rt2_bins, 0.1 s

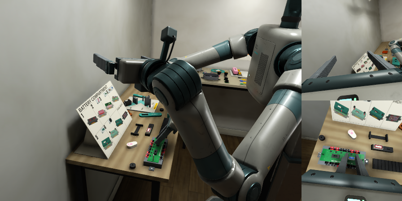R 529 15 909, 51 -6 -85, -13 -99 0, 29. L 641 348 1398, 56 -83 -7, -83 -55 -13, 128. Camera 519 934 1556, 6 -90 -42, -100 -8 4

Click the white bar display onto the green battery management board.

0 128 127 139 128 128 128 198 128 128 128 128 128 128 0
